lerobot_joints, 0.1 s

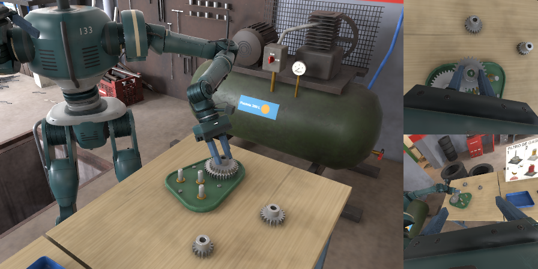R joints 76 42 -24 133 -89 87 37, 357 -84 469, 47 72 -50, 79 -60 -11, 110. L joints 26 78 -40 119 -136 70 69, 450 415 108, 48 22 -85, 44 -90 1, 33. Torso joints 430. Base. Camera 1238 142 671, -84 22 -50, 25 97 0
{"right_j1.pos": 76.4, "right_j2.pos": 42.1, "right_j3.pos": -23.7, "right_j4.pos": 132.8, "right_j5.pos": -88.6, "right_j6.pos": 86.9, "right_j7.pos": 36.7, "right_grip.pos": 100, "left_j1.pos": 26.1, "left_j2.pos": 77.6, "left_j3.pos": -39.6, "left_j4.pos": 118.7, "left_j5.pos": -135.7, "left_j6.pos": 70.3, "left_j7.pos": 69.2, "left_grip.pos": 30, "t1.pos": 429.8, "forward.pos": 0.0, "left.pos": 0.0, "turn_left.pos": 0.0}

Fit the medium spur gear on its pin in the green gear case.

{"right_j1.pos": 76.1, "right_j2.pos": 42.2, "right_j3.pos": -23.6, "right_j4.pos": 133.1, "right_j5.pos": -88.7, "right_j6.pos": 86.7, "right_j7.pos": 36.7, "right_grip.pos": 100, "left_j1.pos": 26.9, "left_j2.pos": 76.4, "left_j3.pos": -42.3, "left_j4.pos": 126.2, "left_j5.pos": -139.1, "left_j6.pos": 73.6, "left_j7.pos": 73.6, "left_grip.pos": 0, "t1.pos": 431.3, "forward.pos": 0.2, "left.pos": 0.1, "turn_left.pos": 0.0}
